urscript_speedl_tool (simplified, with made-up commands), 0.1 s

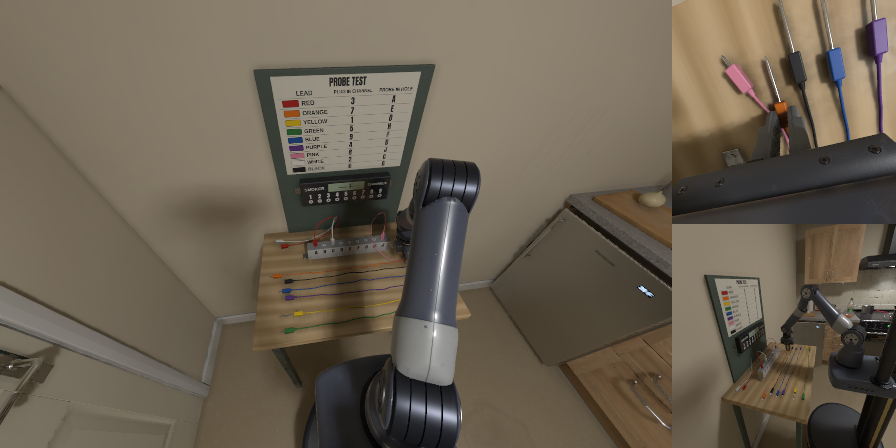R 280 731 535, 19 98 3, 14 0 -99, 12. Base. Head -8 45. Camera 1609, 0 71 71, 100 0 0

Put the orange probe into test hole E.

speedl(in_tool([0.022, 0.006, -0.160, -0.01, -0.27, 0.09]), a=5)
rq_move(255)
set_base([0.000, 0.000, 0.00])
set_head([0.00, 0.00])
